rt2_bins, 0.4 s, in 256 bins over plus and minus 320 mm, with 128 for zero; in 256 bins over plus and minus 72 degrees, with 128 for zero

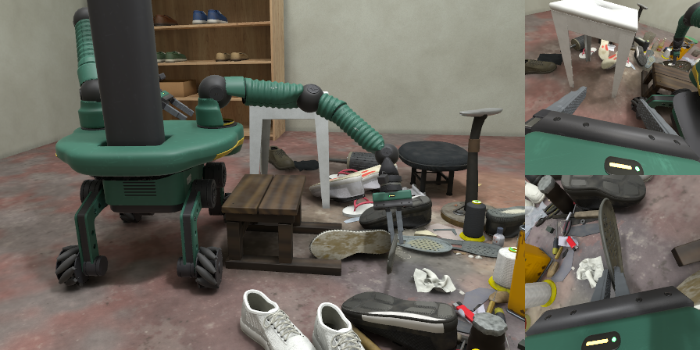R -154 -753 112, -51 -6 -86, 16 97 -17, 11. L 448 3 391, 0 -82 -58, -100 1 -1, 110. Base. Camera -1319 -466 687, 95 8 -30, 8 -100 -3

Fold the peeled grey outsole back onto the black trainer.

0 130 138 127 125 122 101 233 128 128 128 128 128 128 0 128 128 128
